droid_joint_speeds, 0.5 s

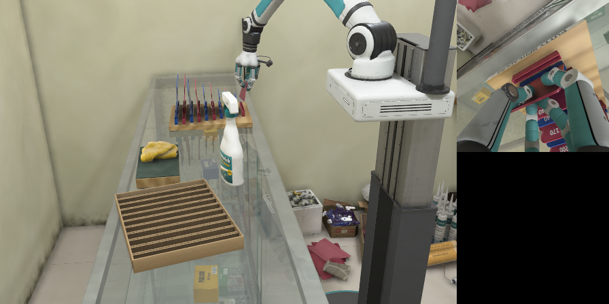R joints 61 47 84 9 44 -71, 400 -544 145, 14 -3 -99, 99 8 14, 0, tips 0 -9 147, 31 -10 148, 5 5 142, -6 5 143, -21 -11 146. Torso joints 966. Base. Camera 588 1429 696, -5 -92 -40, -100 7 -2

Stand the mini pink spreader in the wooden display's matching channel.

[-0.05, -0.06, 0.24, -0.16, -0.39, 0.31, 1.00, 0.000, 0.000, 0.000, 0.000, 0.000, 0.000, 0.000, 0.000, 0.000, 0.000, 0.000, 0.000, 0.000, 0.000, 0.000, 0.000, 0.000, 0.000, 0.000]
